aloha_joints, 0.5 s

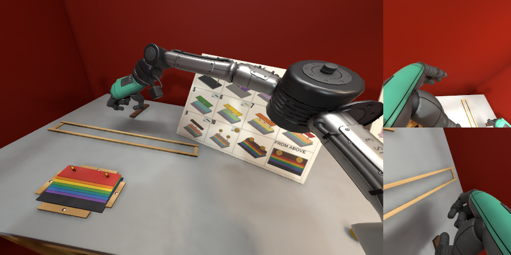R joints 131 19 -105 66 124 -49 -58, 710 21 66, 40 -2 -92, 2 100 -1, 15, tips 17 25 107, 17 68 108, 6 43 75, -10 40 66, -22 39 60. L joints 123 127 -8 129 125 -94 110, 238 328 386, 80 -49 -36, -48 -87 10, 96, tips 15 12 123, 21 -106 124, 4 -106 125, -13 -107 122, -28 -104 102. Torso joints 76. Base. Head -20 14. Camera 258 -32 306, 75 -33 -57, -32 -94 13
[2.143, 2.215, -0.134, 2.245, 2.178, -1.643, 1.924, 1.00, 0.015, 0.012, 0.123, 0.021, -0.106, 0.124, 0.004, -0.106, 0.125, -0.013, -0.107, 0.122, -0.028, -0.104, 0.102, 2.281, 0.334, -1.839, 1.153, 2.168, -0.850, -1.018, 0.16, 0.017, 0.025, 0.107, 0.017, 0.068, 0.108, 0.006, 0.043, 0.075, -0.010, 0.040, 0.066, -0.022, 0.039, 0.060, 0.076, 0.000, 0.000, 0.000, -0.350, 0.250]

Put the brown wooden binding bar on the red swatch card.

[2.143, 2.214, -0.134, 2.247, 2.177, -1.643, 1.925, 1.00, 0.015, 0.012, 0.123, 0.021, -0.106, 0.124, 0.004, -0.106, 0.125, -0.013, -0.107, 0.122, -0.028, -0.104, 0.102, 2.295, 0.147, -2.074, 0.966, 1.697, -0.622, -0.350, 0.16, 0.018, 0.025, 0.107, 0.017, 0.067, 0.107, 0.006, 0.043, 0.075, -0.010, 0.040, 0.066, -0.021, 0.039, 0.060, 0.076, 0.000, 0.000, 0.000, -0.348, 0.250]
